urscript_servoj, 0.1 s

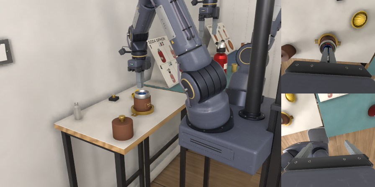R joints -1 -12 11 106 -17 90 13, 298 -249 1135, 0 0 -100, 0 -100 0, 110. L joints -24 28 -6 107 -20 53 40, 418 112 941, 0 0 -100, 14 -99 0, 3. Torso joints 497. Base. Camera -310 866 1277, 65 -68 -34, -73 -68 -4
servoj([-0.0221, -0.2011, 0.1893, 1.8436, -0.3041, 1.5703, 0.2191]) # right
rq_move(0) # right
servoj([-0.4238, 0.4859, -0.1129, 1.8708, -0.3529, 0.9313, 0.6952]) # left
rq_move(248) # left
set_torso([0.497])
set_base([0.000, 0.000, 0.0000])

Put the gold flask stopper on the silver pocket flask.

servoj([-0.0220, -0.1996, 0.1893, 1.8425, -0.3044, 1.5702, 0.2191]) # right
servoj([-0.3905, 0.5633, -0.1080, 1.7242, -0.3358, 0.9906, 0.6407]) # left
rq_move(176) # left
